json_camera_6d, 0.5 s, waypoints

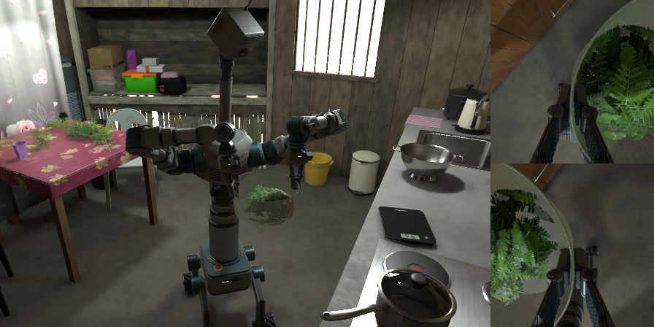R -39 105 1265, 14 97 20, -96 19 -23, 5. L 186 81 1323, -2 99 14, -97 2 -25, 4. Base. Camera 928, 0 -91 -41
{"right": {"position": [-0.039, 0.105, 1.265], "rotation": [0.257, 0.155, -0.954, -0.956, 0.185, -0.227], "gripper": 0.005}, "left": {"position": [0.186, 0.081, 1.323], "rotation": [0.249, 0.140, -0.958, -0.968, 0.016, -0.249], "gripper": 0.004}, "base": [0.000, 0.000, 0.000]}

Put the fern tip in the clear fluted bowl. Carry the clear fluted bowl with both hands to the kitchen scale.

{"right": {"position": [-0.043, 0.106, 1.263], "rotation": [0.234, 0.155, -0.960, -0.962, 0.179, -0.206], "gripper": 0.000}, "left": {"position": [0.186, 0.080, 1.322], "rotation": [0.271, 0.137, -0.953, -0.962, 0.029, -0.270], "gripper": 0.000}, "base": [-0.009, 0.027, 0.086]}
